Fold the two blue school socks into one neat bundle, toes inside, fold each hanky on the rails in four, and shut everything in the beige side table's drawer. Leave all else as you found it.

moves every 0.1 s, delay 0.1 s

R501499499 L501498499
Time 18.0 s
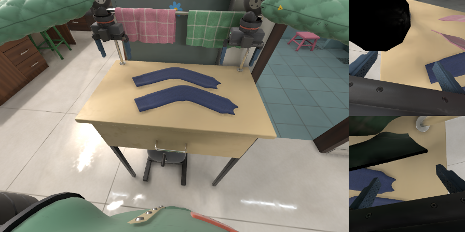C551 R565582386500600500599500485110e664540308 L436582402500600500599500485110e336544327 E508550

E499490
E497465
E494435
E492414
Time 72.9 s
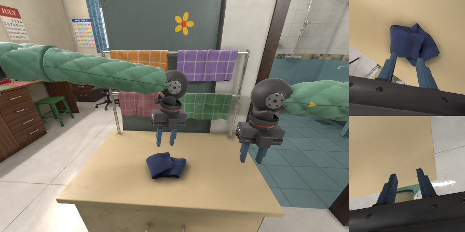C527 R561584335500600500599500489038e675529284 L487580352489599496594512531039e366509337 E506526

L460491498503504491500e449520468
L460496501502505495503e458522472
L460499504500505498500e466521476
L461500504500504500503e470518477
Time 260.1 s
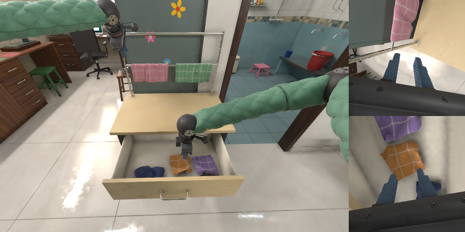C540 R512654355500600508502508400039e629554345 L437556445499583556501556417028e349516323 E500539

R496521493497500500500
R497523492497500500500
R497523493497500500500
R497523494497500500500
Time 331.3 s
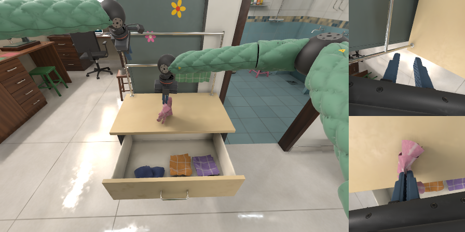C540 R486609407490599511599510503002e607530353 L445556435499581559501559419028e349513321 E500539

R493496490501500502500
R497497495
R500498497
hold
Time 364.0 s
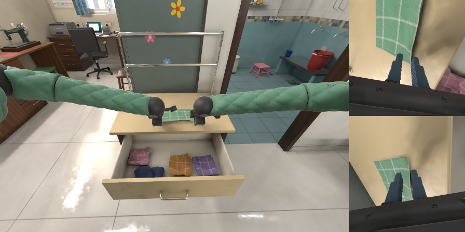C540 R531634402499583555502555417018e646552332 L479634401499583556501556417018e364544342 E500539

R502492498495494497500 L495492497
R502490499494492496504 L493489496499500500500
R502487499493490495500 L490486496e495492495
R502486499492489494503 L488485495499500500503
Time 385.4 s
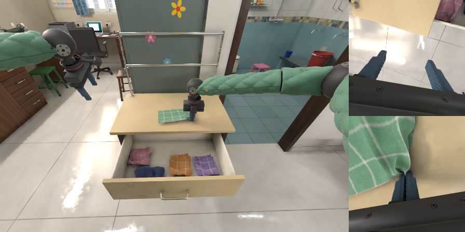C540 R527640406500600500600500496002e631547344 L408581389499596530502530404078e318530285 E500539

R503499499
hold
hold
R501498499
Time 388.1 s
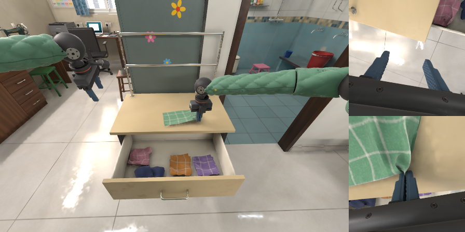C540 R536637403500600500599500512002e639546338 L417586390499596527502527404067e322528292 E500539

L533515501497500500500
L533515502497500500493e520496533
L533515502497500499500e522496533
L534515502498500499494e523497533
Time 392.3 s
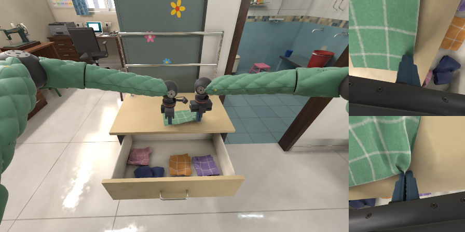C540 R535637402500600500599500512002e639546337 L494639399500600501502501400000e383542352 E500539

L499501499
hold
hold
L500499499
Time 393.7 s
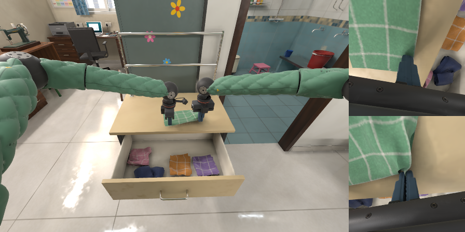C540 R539637403499600500599501515002e641546336 L494641399500600501502501400000e383543353 E500539

R505499501500499500500
R505499501500498500500 L499501499
R505499500e496500503
R506498500501499499500e499500501
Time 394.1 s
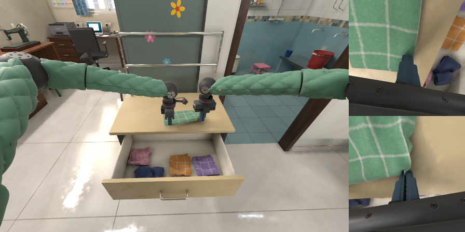C540 R541637403499600500599501517002e642546335 L494641399500600500502500400000e383543353 E500539

R505498501501498499500e499502501
R505499500500498500500
R505498501
R506498501500499500500 L499500499
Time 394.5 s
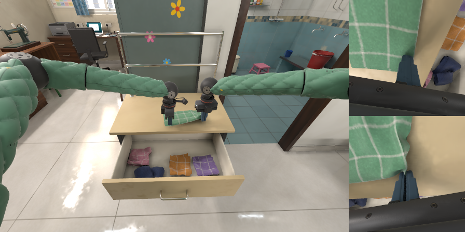C540 R543637404499600500598501519002e644546334 L494641399500600500502500400000e384543353 E500539

R498499498500500500500
hold
hold
hold
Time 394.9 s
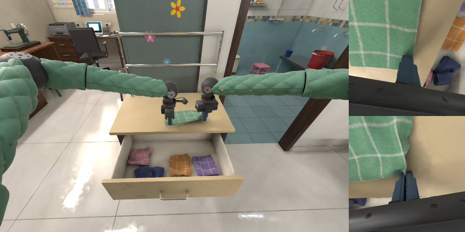C540 R543638403499600500598501519002e643546334 L494641399500600500502500400000e383543353 E500539

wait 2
R499500499500500499500
R499502498
R499504497500501499500 L499501499
R499504497500501499510
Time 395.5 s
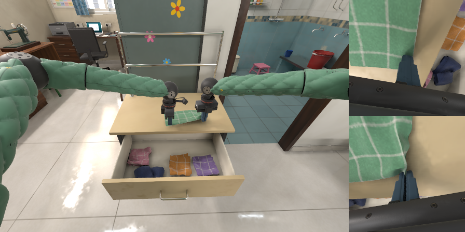C540 R543638403500600500598500519002e643546334 L494641399500600500502500400000e384543353 E500539

R500502498500500499508
R502499500500499500518
R504498500
R505498500500500500520
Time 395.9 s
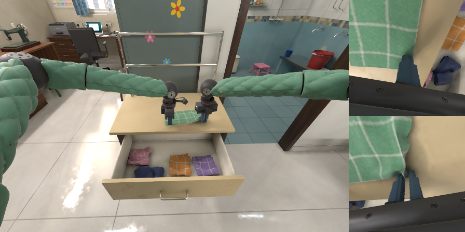C540 R544640403500600500598500519010e644547334 L494641399500600500502500400000e384543353 E500539

R505499500
R506499501500500500508
R507498501
R507498501500500500506
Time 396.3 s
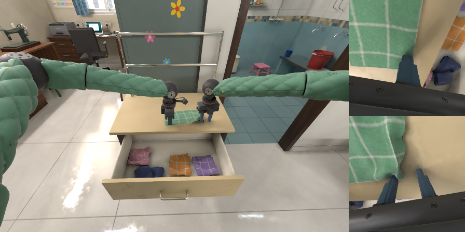C540 R546640404500600500598500519038e645547333 L494641399500600500502500400000e384543353 E500539

R506497500
R505495500
R504491500
R503487500
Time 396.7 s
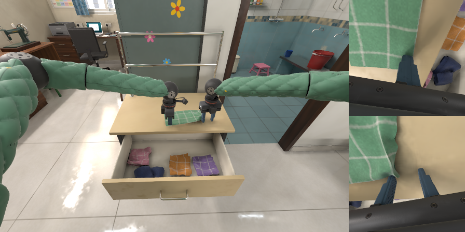C540 R549639404500600500598500519044e647547331 L494641399500600500502500400000e384543353 E500539

R501483500
R500481500501500500503
R497482501
R495484502e492494506
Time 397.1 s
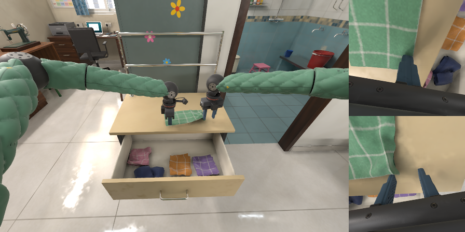C540 R550632405500600500598500519044e648544330 L494641399500600500502500400000e383543353 E500539

R493485505
R492485508
R490488511
R489492512 L499500499
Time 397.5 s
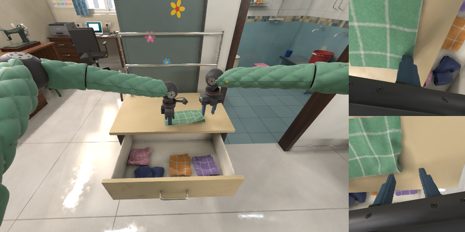C540 R547627408500600500598500519047e644541332 L494641399500600500502500400000e384543353 E500539

R489494514
R489495515 L499501499
R491496515
R493497512
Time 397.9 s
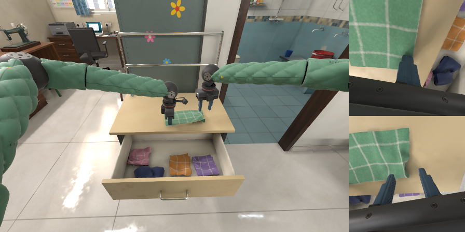C540 R543625414500600500598500519047e639541336 L494641399500600500502500400000e384543353 E500539

R495498506 L499500499
hold
hold
hold
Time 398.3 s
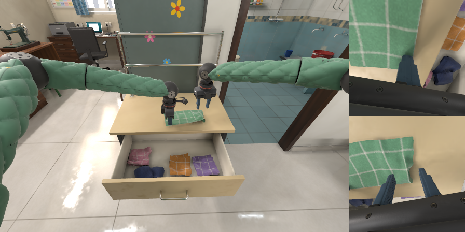C540 R542625416500600500598500519047e638541337 L494641399500600500502500400000e384543353 E500539

hold
R499498500 L499501499
R498498500
hold
R498499499
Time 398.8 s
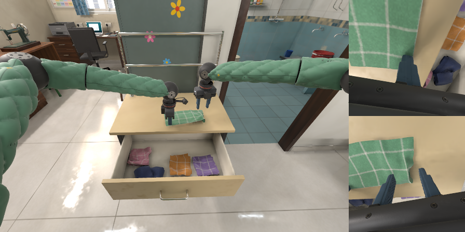C540 R542625417500600500598500519047e637541338 L494641399500600500502500400000e384543353 E500539

hold
hold
R500498494501500500500
R501499487503500500500
R502500480506500501500
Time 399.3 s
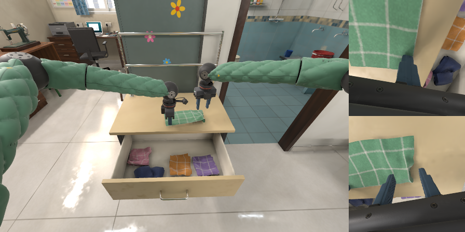C540 R542625414500600502598499519047e639541336 L494641399500600500502500400000e384543353 E500539

R502502477508500502500e515502489 L499500498
R503505477509500502500e514501489
R502507480509500502500e513505490
R503508484509500502500 L499501499
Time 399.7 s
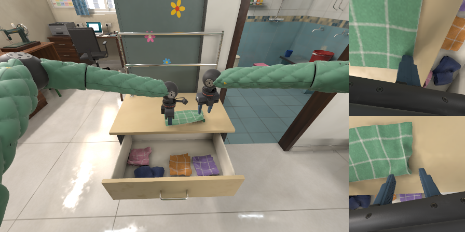C540 R543627406498599514598500519047e647540330 L494640399500600500502500400000e383543353 E500539

R503509487509500502500
R503513490509500501500
R502516493508500501500
R503518497507500501500
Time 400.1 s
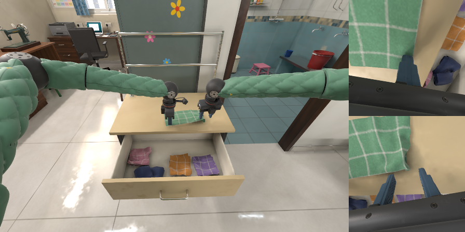C540 R544633402495596527598499519047e652544326 L494640399500600500502500400000e383543353 E500539

R504517501505500501500
R503514504503500501500
R503509506
R504503505
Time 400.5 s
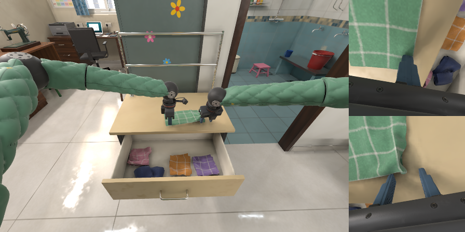C540 R546639403494595532598500519047e653548325 L494640399500600500502500400000e383543353 E500539

R505499502
R506498500 L499500499
R507498500
R508498501 L499501499
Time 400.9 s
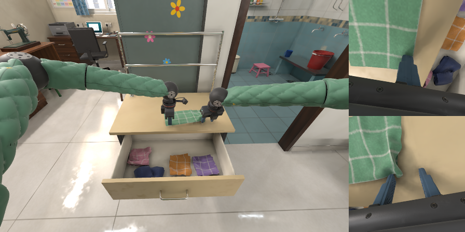C540 R549639404494595532598500519047e655548324 L494640399500600500502500400000e383543353 E500539

R509498501
R508498501
R508499501e500500500
R508499501
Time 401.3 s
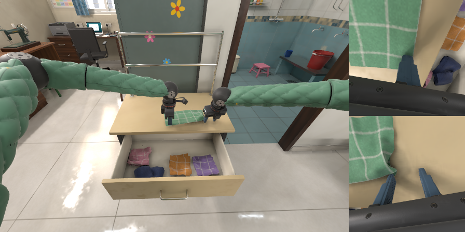C540 R553639405494595532598500519047e657548322 L494641399500600500502500400000e383543353 E500539

R509498501
R509498501
R508498501 L499500499
R506499501
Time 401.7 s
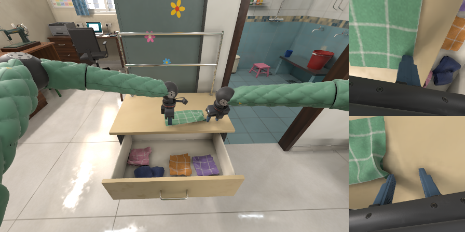C540 R557639406494595532598500519047e659548320 L494641399500600500502500400000e383543353 E500539

R505498500 L499501499
R504492500498500499500
R503486500496500499500
R500483501493500499500 L499500499
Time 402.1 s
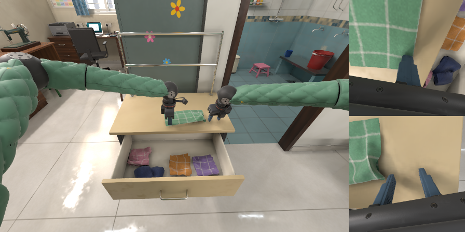C540 R559637406495596529598500519047e659547319 L494641399500600500502500400000e383543353 E500539

R499482503491500498500
R495481506491500498500 L499501499
R490483507492500498500
R486486510491500498500
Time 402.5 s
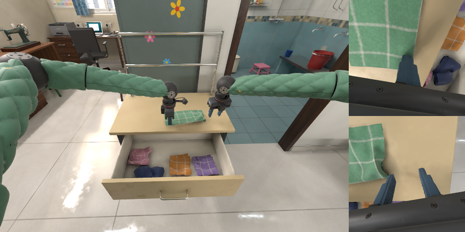C540 R557630409497599517598500519047e655543323 L494641399500600500502500400000e383543353 E500539

R482488512491500498500e470495527
R477489514492500498500e466495529
R474491515493500498500
R475494514494500498500 L499500499
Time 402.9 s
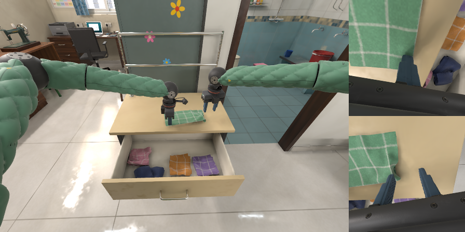C540 R549626415499600505598500519047e644540333 L494641399500600500502500400000e383543353 E500539

R480497510495500499500
R488498505
R495498501
hold
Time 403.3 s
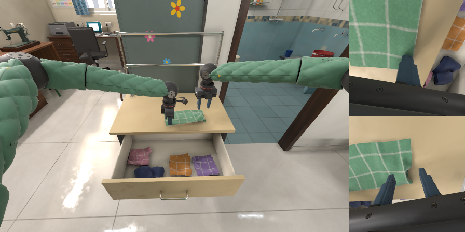C540 R543626418500600500598500519047e638540337 L494640399500600500502500400000e384543353 E500539

hold
R498502497
R497506495500500500497
R496510494 L499501499
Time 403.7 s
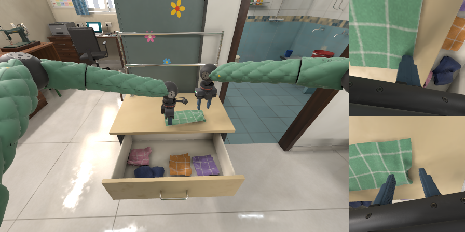C540 R543627417500600500598500519047e638541337 L494641399500600500502500400000e383543353 E500539

R496511494
R497513495
R498513497 L499500499
R498514498
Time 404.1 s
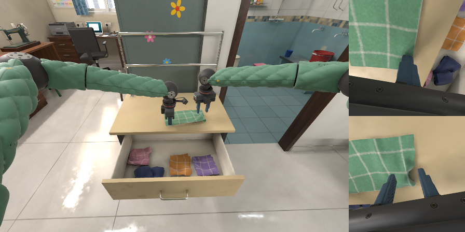C540 R542633415500600500598500519044e637544338 L494641399500600500502500400000e384543353 E500539

R499514499e491509507
R499512499
R499508499
hold
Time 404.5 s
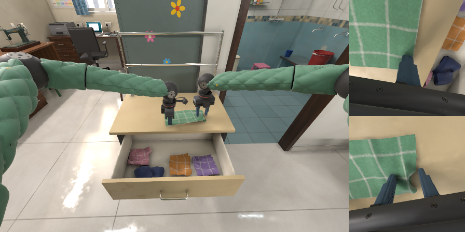C540 R542638415500600500598500519044e637545339 L494640399500600500502500400000e384543353 E500539

hold
hold
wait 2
R500500499
R500501499
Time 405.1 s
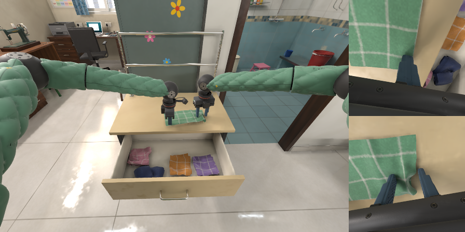C540 R542639415500600500598500519044e637546339 L494640399500600500502500400000e384543353 E500539

R499502499
R499502499
R499502499
R499501499
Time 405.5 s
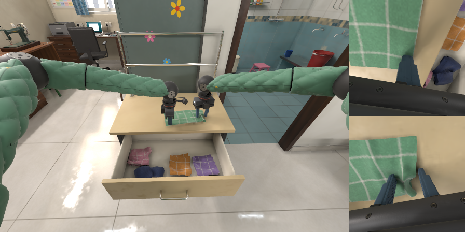C540 R542640415500600500598500519044e636547339 L494640399500600500502500400000e384543353 E500539

R499501499
L499501499
R500501499
hold
L499500499
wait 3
R499502499500500500500 L499501499
hold
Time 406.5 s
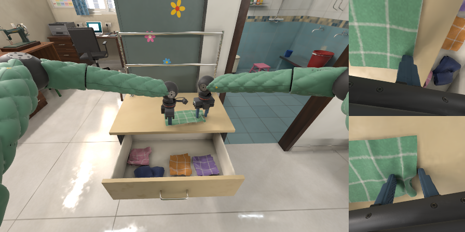C540 R542641415500600500598500519044e636547339 L494640399500600500502500400000e384543353 E500539

L499500499
R500501499
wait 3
R499501499500500500500
hold
hold
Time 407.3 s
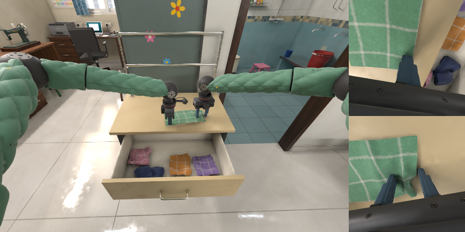C540 R542641415499600500598501519044e637547339 L494640399500600500502500400000e383543353 E500539

R500502498500500500500
hold
hold
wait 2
R499502499499500499496
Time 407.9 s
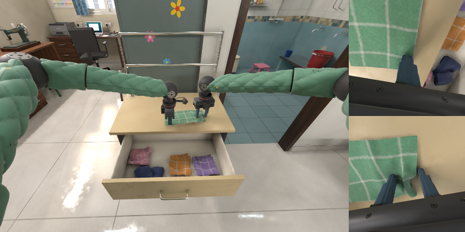C540 R542641415498600500598502519044e637547339 L494640399500600500502500400000e383543353 E500539

hold
R498502498500500499491 L499501499
R498503497
R497503497500500500495 L499500499
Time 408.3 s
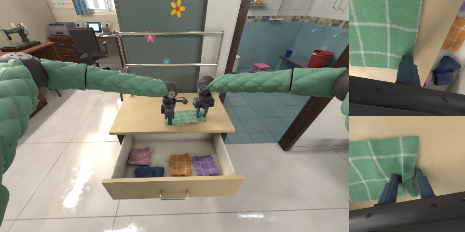C540 R541641415498600500598502519034e637547339 L494640399500600500502500400000e384543353 E500539

R497502498
R498502498500500499496
R497503498
R497502498500500499495
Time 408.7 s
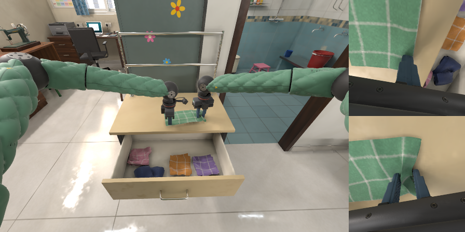C540 R540641415498600500598502519025e636547340 L494640399500600500502500400000e384543353 E500539

R497502497
R498503497499500500496
R497503498
R497502498500500499495
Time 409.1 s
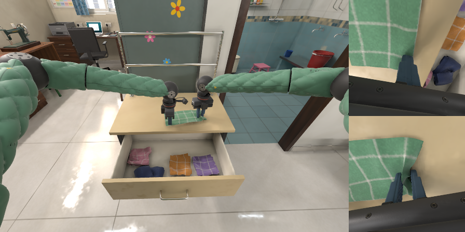C540 R539641415498600500598502519017e636548340 L494640399500600500502500400000e383543353 E500539

L499501499
R497503497500500500496
L499500499
R498503498499500500496
